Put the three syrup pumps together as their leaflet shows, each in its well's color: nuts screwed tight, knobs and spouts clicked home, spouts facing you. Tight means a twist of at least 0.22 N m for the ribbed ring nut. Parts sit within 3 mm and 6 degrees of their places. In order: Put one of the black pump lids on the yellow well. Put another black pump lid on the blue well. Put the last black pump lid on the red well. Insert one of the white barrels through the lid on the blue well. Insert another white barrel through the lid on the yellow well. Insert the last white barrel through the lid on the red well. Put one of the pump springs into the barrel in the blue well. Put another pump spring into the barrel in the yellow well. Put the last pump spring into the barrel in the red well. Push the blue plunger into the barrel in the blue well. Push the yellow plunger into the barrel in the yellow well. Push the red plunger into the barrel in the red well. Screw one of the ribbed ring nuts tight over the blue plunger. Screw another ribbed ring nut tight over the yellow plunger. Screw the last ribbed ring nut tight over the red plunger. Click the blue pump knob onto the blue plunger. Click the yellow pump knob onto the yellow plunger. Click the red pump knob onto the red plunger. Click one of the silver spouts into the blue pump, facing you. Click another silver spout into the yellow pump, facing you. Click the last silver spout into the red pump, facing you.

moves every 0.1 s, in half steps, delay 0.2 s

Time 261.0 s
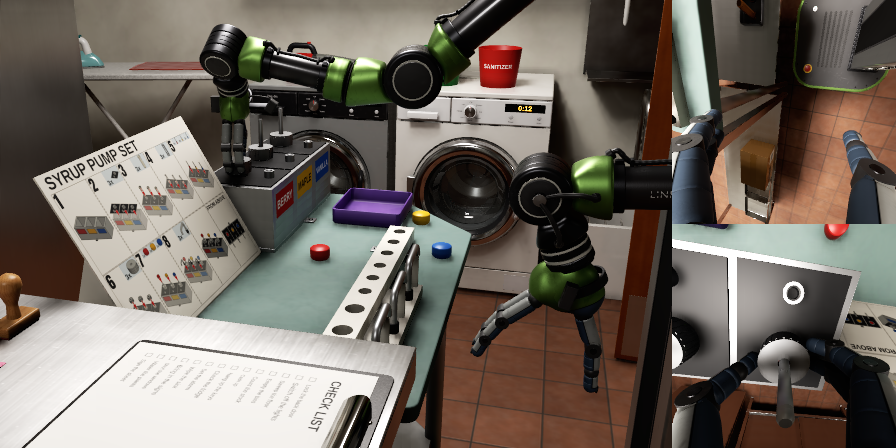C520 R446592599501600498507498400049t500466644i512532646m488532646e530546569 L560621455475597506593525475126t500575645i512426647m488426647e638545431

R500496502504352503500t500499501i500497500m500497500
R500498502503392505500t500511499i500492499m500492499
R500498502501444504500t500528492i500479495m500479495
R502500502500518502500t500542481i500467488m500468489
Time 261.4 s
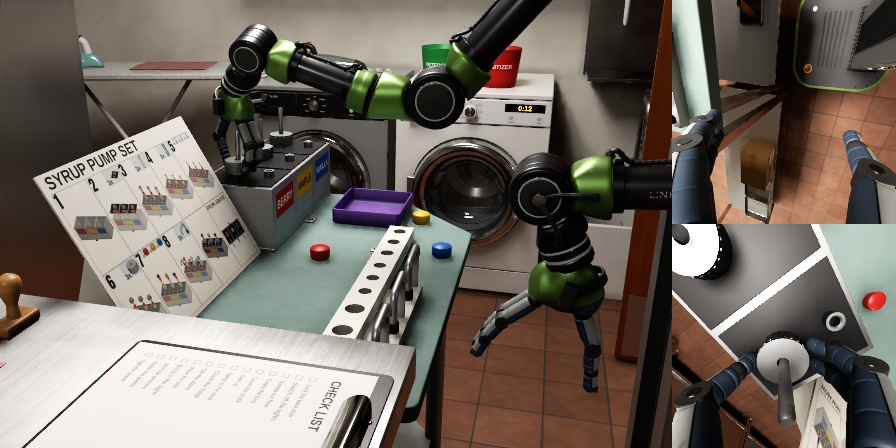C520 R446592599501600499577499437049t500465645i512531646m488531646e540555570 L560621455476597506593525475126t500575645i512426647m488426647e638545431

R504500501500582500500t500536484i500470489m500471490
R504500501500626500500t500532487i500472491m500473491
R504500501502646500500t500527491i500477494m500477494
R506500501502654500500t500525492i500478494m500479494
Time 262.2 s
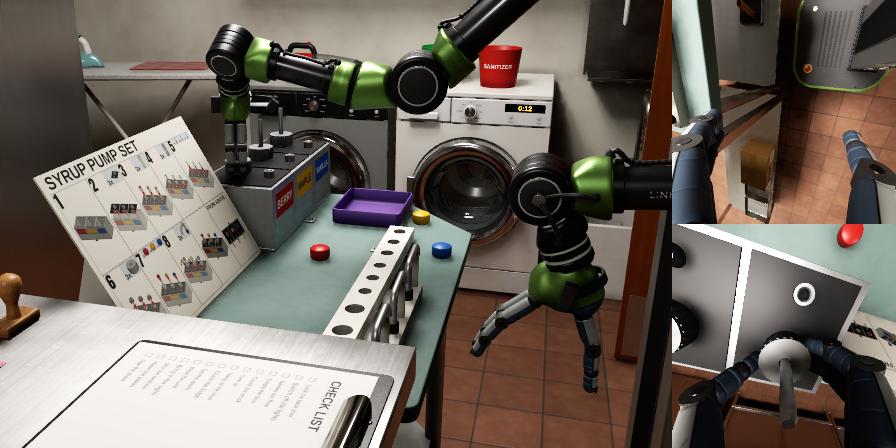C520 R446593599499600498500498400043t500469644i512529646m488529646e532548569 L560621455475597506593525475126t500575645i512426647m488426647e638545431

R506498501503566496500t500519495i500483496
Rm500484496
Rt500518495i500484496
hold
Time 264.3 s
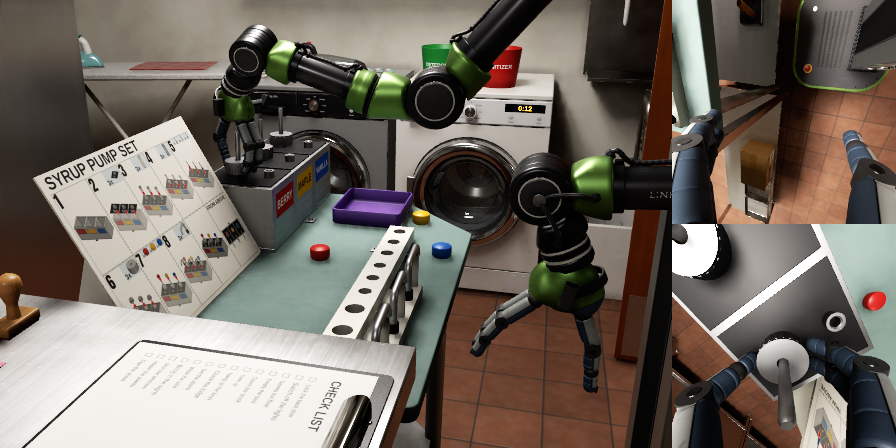C520 R446593599501600499577498437050t500465645i512532646m488532646e540555571 L560621455476597506593525475126t500575645i512426647m488426647e638545431

R502500500500582502500t500538483i500470489m500470490
R504498499500626500500t500531488i500475492m500474492
R504498499502648500500t500527490i500478493m500477493
R504498499502656500500t500524492i500480494m500479494
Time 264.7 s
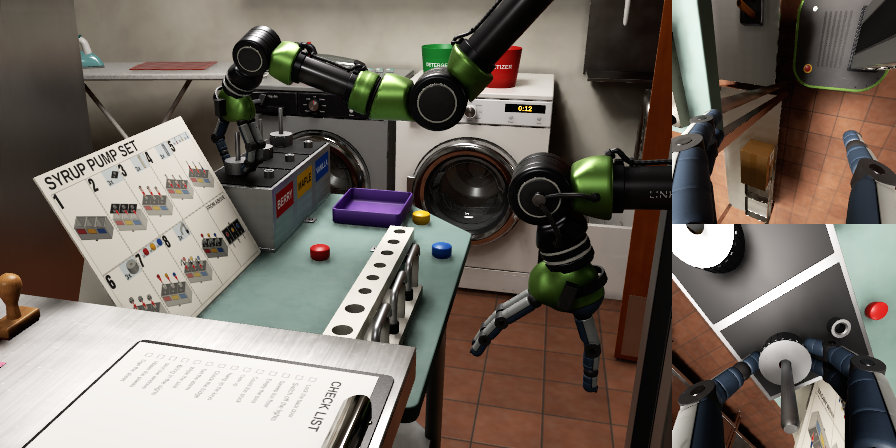C520 R446593599501600499572499431042t500470644i512529646m488530646e541556571 L560621455476597506594525475126t500575645i512426647m488426647e638545431

R504498501504658501500t500523493i500482495m500481495
R504498501504658501500t500522493
R504498503504652499500t500517496i500487497m500486497
R504496503504612499500t500506499i500495499m500495499
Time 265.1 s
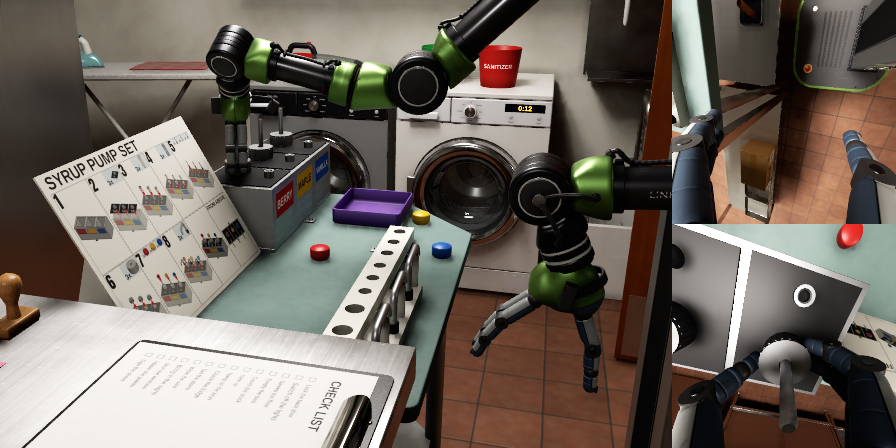C520 R446593599500600498500498400043t500469644i512529646m488530646e532548569 L560621455475597506593525475126t500575645i512426647m488426647e638545431

R504496503503560496500t500499500i500501500m500501500
R504496503502484498500t500498500i500502500m500502500
R504496503500420498500t500498500i500502500m500502500
R504498501500376500500
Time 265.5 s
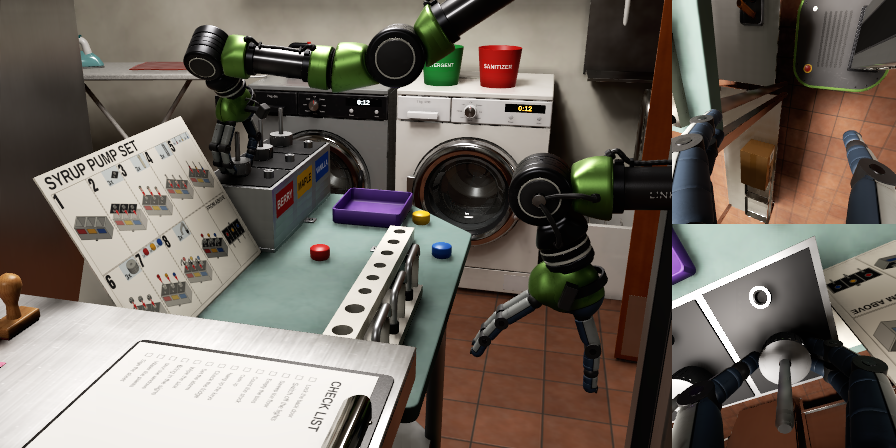C520 R446593599500600500447500415047t500467644i512531646m488532646e522537571 L560621455476597506594525475126t500575645i512426647m488426647e638545431

R504496501502354500500t500499500
R502496500502346500500
R502496502502344502500
R500498502502344502500t500501500
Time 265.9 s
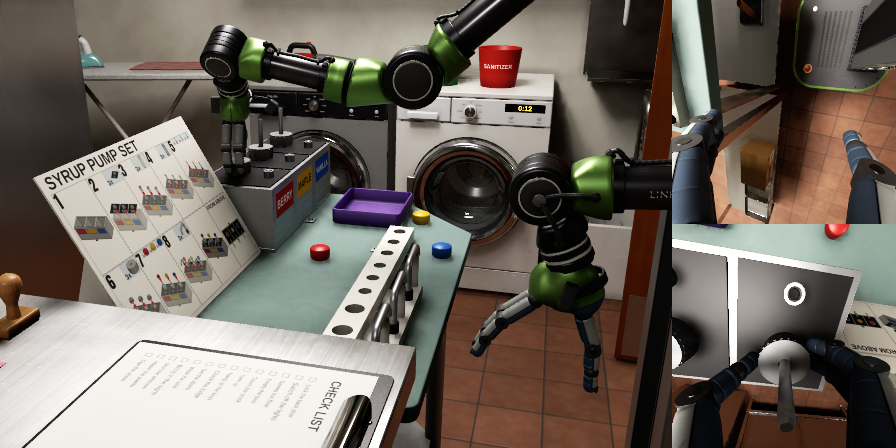C520 R446593599500600499507498400050t500466644i512532646m488533646e530546569 L560621455475597506593525475126t500575645i512426647m488426647e638545431

R500498502502352502500t500499501i500497501m500497501
R500498502503392505500t500505500i500496500m500497500
R502498502503444505500t500521495i500485497m500485497
R502500500502518502500t500537485i500472491m500472491
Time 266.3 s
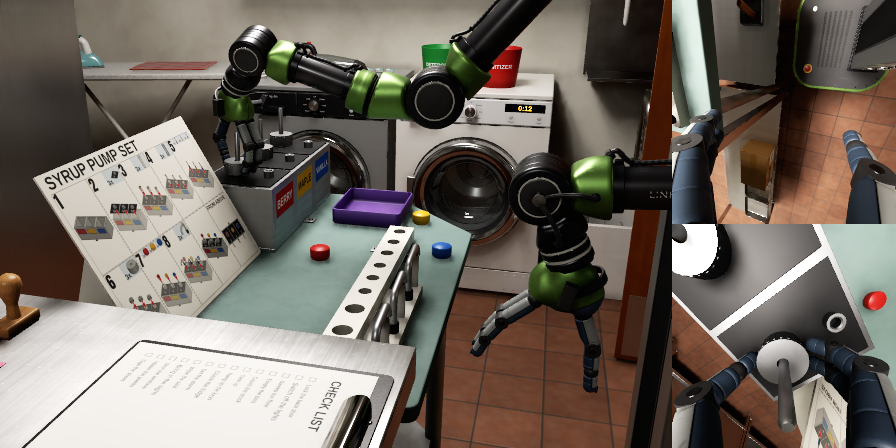C520 R446593599501600499577498437050t500465645i512531646m488532646e540555571 L560621455476597506593525475126t500575645i512426647m488426647e638545431

R504500501500582500500t500535485i500472490m500472491
R504498501500626500500t500531488i500473491m500473492
R504498501502646500500t500528491i500476493m500475493
R504498501502654500500t500526492i500478494m500477494
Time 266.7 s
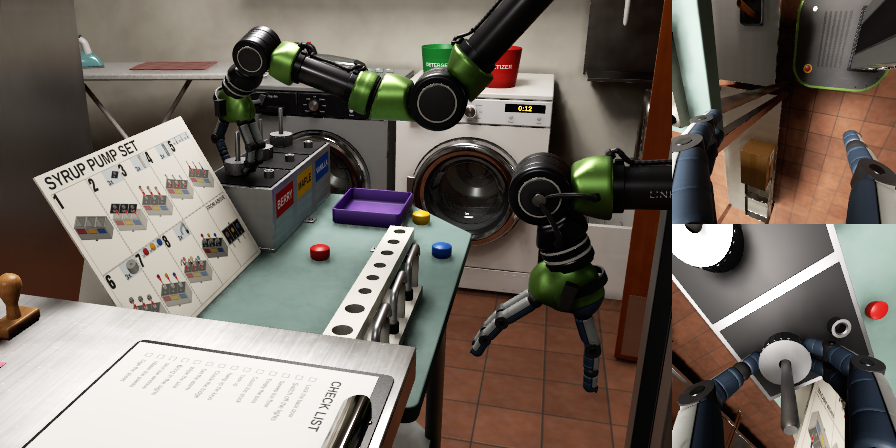C520 R446593599501600499572499431042t500470644i512529646m488530646e541556571 L560621455476597506594525475126t500575645i512426647m488426647e638545431

R504498501504658501500t500524493i500479494m500479494
R504498501504658499500t500523493i500480495m500480495
R504498501504650499500t500517496i500485497m500485497
R504496503502610498500t500506499i500495499m500495499
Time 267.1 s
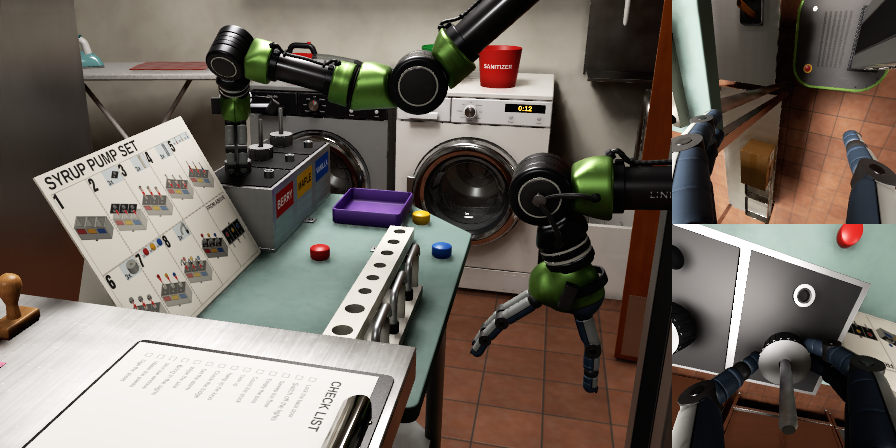C520 R446593599500600498499498400043t500469644i512529646m488530646e532548569 L560621455475597506593525475126t500575645i512426647m488426647e638545431

R504496503502556498500t500499500i500501500m500501500
R504496503502482500500t500498500i500502500m500502500
R502498502500418500500t500497500i500502500m500502500
R502498500500374500500
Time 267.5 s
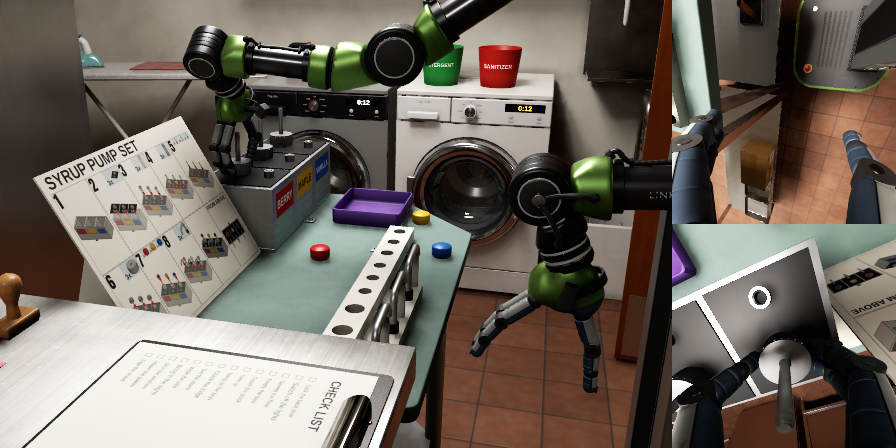C520 R446593599500600500447500415047t500468644i512531646m488532646e522537571 L560621455476597506594525475126t500575645i512426647m488426647e638545431

R502496500500354500500
R502496500502348500500i500502500m500501500
R502496502502346502500m500501500
R502498502502344502500i500502500
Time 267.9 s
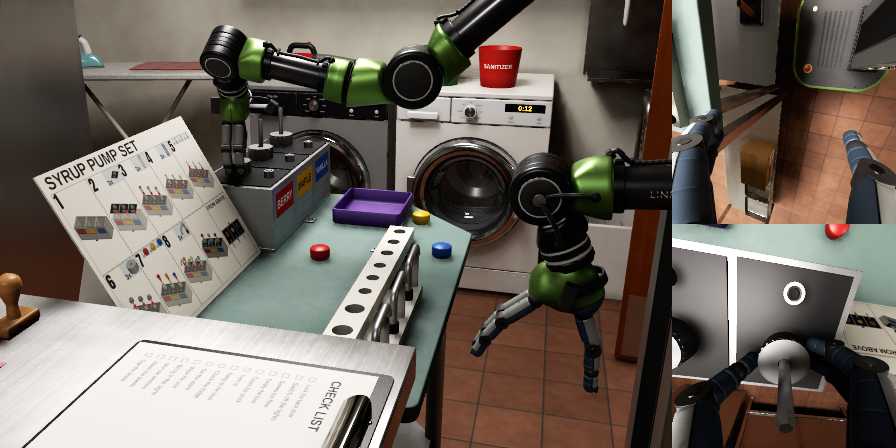C520 R446593599501600498507498400050t500465644i512532646m488533646e530546569 L560621455475597506593525475126t500575645i512426647m488426647e638545431

R500498502503352505500t500499501i500496500m500496500
R500498502503390505500t500505501
R500498502503444505500t500521496i500484497m500484497
R502498500502518502500t500538485i500471491m500471491
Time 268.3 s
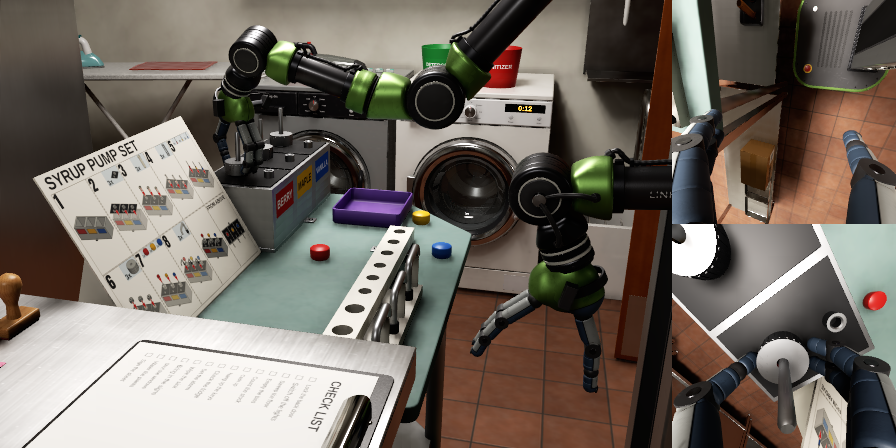C520 R446593599501600499577498436051t500464645i512532646m488532646e540555571 L560621455476597506593525475126t500575645i512426647m488426647e638545431

R504500501500582500500
R504498501500626500500t500530488i500475492m500475492
R504498501500646500500t500524493i500480495m500480495
R504498501502654500500t500520494i500484496m500483496
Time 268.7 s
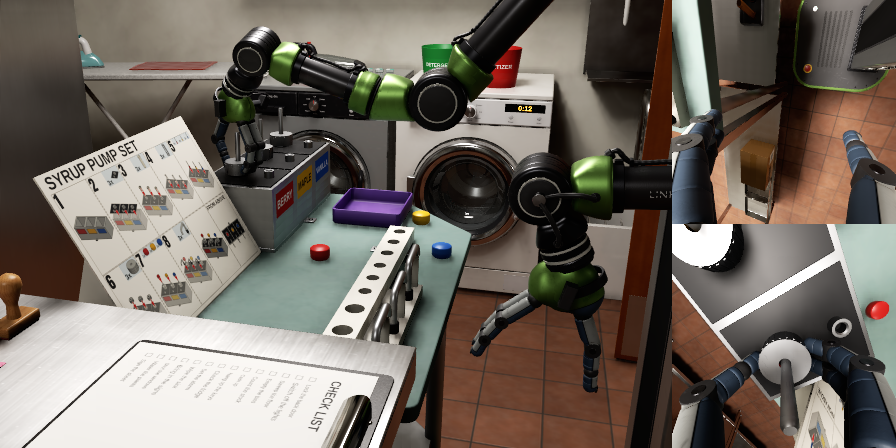C520 R446593599501600499572499431042t500470644i512529646m488530646e542556571 L560621455476597506594525475126t500575645i512426647m488426647e638545431

R504498501502658500500t500517496i500486497m500485497
R504498501504658499500t500515496i500487497m500486497
R506498501504652499500t500511498i500490498m500490498
R506498501505612497500t500504499i500496499m500496499
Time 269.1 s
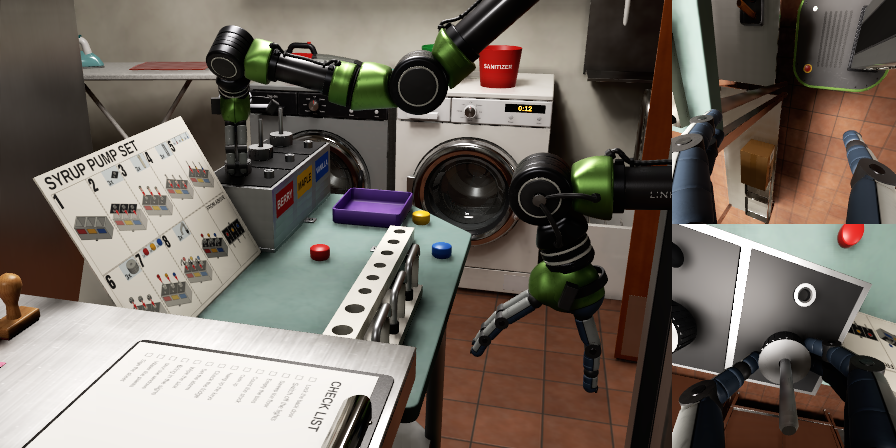C520 R446593599500600498500498400043t500469645i512529646m488530646e532548569 L560621455475597506593525475126t500575645i512426647m488426647e638545431

R506496503502558498500t500499500i500501500m500501500
R504496503500482498500t500498500i500502500m500502500
R502496502500418500500t500497500i500503500m500503500
R502498500500374500500
